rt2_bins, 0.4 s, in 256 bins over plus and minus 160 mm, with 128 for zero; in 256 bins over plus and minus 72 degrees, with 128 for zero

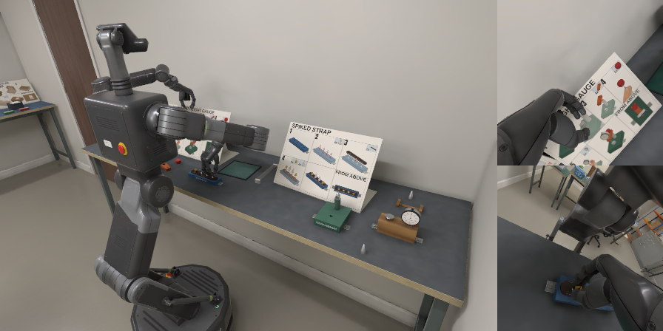R 300 -61 52, 0 0 -100, -96 27 0, 6, tips 15 34 125, 24 53 126, 6 57 125, -10 42 56, -22 41 51. L 482 248 303, 0 0 -100, -97 26 0, 25, tips 15 -27 124, 24 -67 126, 6 -66 125, -10 -40 66, -21 -39 60. Base. Camera -546 -959 699, 70 55 -45, 59 -80 -7

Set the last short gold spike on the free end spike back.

0 127 128 126 128 128 128 255 128 128 128 128 128 128 128 128 128 128 128 128 128 128 128 128 128 128 128 128 128 191 128 128 128 128 128 128 128 128 128 128 128 128 128 128 128 128 128 128
